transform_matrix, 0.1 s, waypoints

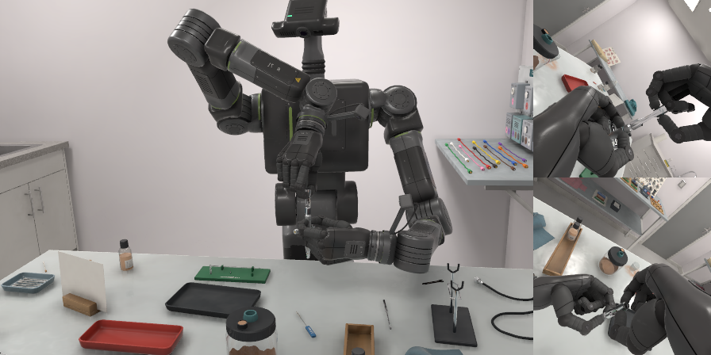R 439 -41 221, 5 -3 -100, 92 -39 6, 2, tips 18 34 106, 18 59 108, 6 43 74, -10 40 66, -22 39 60. L 434 -47 173, -67 -72 18, -73 68 0, 0, tips 18 -35 106, 19 -55 108, 7 -45 63, -10 -43 56, -22 -42 51. Base. Camera 1378 -68 502, -97 -5 -24, -4 100 -4
right matrix: 0.396 0.917 0.054 0.439 0.918 -0.395 -0.029 -0.041 -0.005 0.061 -0.998 0.221; gripper: 0.002; thumb: 0.018 0.034 0.106; index: 0.018 0.059 0.108; middle: 0.006 0.043 0.074; ring: -0.010 0.040 0.066; little: -0.022 0.039 0.060
left matrix: 0.120 -0.733 -0.669 0.434 0.134 0.680 -0.721 -0.047 0.984 -0.003 0.180 0.173; gripper: 0.000; thumb: 0.018 -0.035 0.106; index: 0.019 -0.055 0.108; middle: 0.007 -0.045 0.063; ring: -0.010 -0.043 0.056; little: -0.022 -0.042 0.051
base: 0.000 0.000 0.000

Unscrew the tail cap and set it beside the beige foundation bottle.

right matrix: 0.314 0.948 0.055 0.439 0.949 -0.313 -0.024 -0.041 -0.006 0.060 -0.998 0.221; thumb: 0.018 0.032 0.106; index: 0.017 0.059 0.108; little: -0.022 0.040 0.058
left matrix: 0.112 -0.733 -0.671 0.434 0.119 0.680 -0.723 -0.048 0.986 0.001 0.164 0.173; thumb: 0.020 -0.055 0.096; index: 0.024 -0.034 0.090; middle: 0.007 -0.044 0.063; ring: -0.010 -0.042 0.057
